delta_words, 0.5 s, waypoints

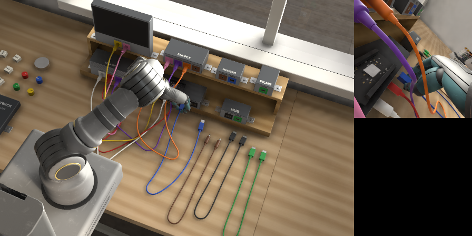R 64 1331 935, 13 99 6, 92 -10 -37, 8, tips 13 29 104, 20 51 105, 5 47 106. Base. Camera 2160, 3 83 56, 100 -4 0

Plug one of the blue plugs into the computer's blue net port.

R left 2 up 1 away 11 tipaway 0 close 8t502521492i498489496m499488494 B500500500
